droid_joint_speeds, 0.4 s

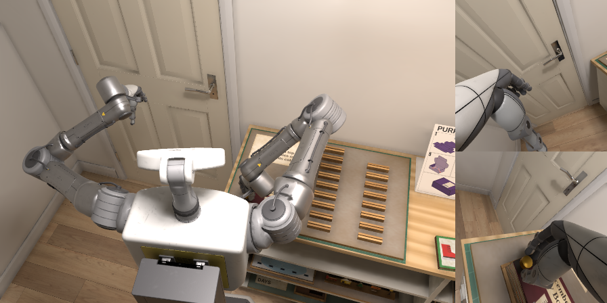R joints 93 39 -122 128 -164 55 -67, 448 -95 96, 1 -1 -100, 85 52 0, 29, tips 15 28 134, 26 73 136, 7 74 135, -11 43 71. L joints 40 68 -19 131 60 -94 55, 585 335 397, 0 0 -100, -100 0 0, 104, tips 9 10 133, 25 -112 135, 7 -113 135, -11 -113 131. Torso joints 821. Base. Camera -467 -243 1523, 61 14 -78, 15 -99 -6

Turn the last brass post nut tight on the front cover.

[-0.01, 0.01, 0.01, 0.00, 0.00, 0.00, -0.01, 0.71, 0.000, 0.000, 0.000, 0.000, 0.000, 0.000, 0.000, 0.000, 0.000, 0.000, 0.000, 0.000, 0.00, 0.00, 0.00, 0.00, 0.00, 0.00, 0.00, 0.00, 0.000, 0.000, 0.000, 0.000, 0.000, 0.000, 0.000, 0.000, 0.000, 0.000, 0.000, 0.000, 0.001, 0.000, 0.000, 0.000]
